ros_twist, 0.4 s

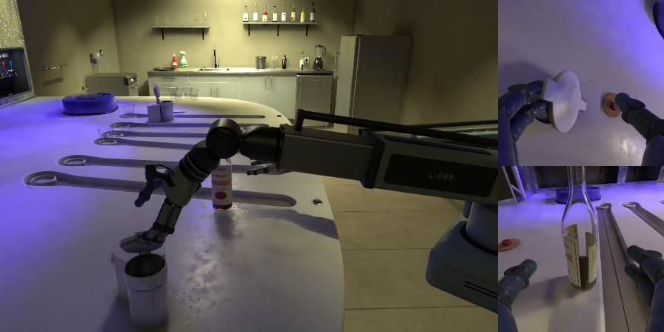R 788 106 1043, 77 59 -24, 61 -79 0, 103, tips 0 -61 145, 12 60 147, -12 59 147. L 597 645 1119, 56 41 -72, 82 -38 42, 79, tips 0 48 146, 12 -48 146, -12 -47 147. Camera -15 989 1477, 64 -69 -34, -73 -68 0

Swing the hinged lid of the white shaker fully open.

right_twist: {linear: {x: 0.000, y: 0.000, z: 0.000}, angular: {x: 0.00, y: 0.00, z: 0.00}}
right_gripper: {position: 0.103}
right_thumb: {thumb_x: 0.000, thumb_y: 0.000, thumb_z: 0.000}
right_index: {index_x: 0.000, index_y: 0.000, index_z: 0.000}
right_middle: {middle_x: 0.000, middle_y: 0.000, middle_z: 0.000}
left_twist: {linear: {x: 0.093, y: -0.053, z: 0.074}, angular: {x: -0.07, y: -0.11, z: 0.00}}
left_gripper: {position: 0.078}
left_thumb: {thumb_x: 0.000, thumb_y: 0.000, thumb_z: 0.000}
left_index: {index_x: 0.000, index_y: 0.002, index_z: 0.002}
left_middle: {middle_x: 0.000, middle_y: 0.000, middle_z: 0.000}
